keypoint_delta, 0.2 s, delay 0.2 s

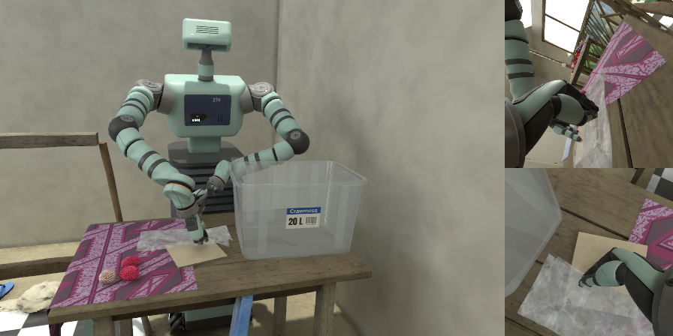R -137 474 979, 23 64 73, 11 73 -68, 0, tips 13 35 106, 14 46 106, 5 38 53. L -184 454 1111, -6 88 -47, 77 34 54, 0, tips 12 -37 103, 18 -43 106, 3 -42 105. Camera 1109, 0 24 97, 100 -2 0

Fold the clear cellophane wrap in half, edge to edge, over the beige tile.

R499501501500497504501503498t500490500i499508499m500498504 L512533494498499499498499500t501499500i500502500m500502499
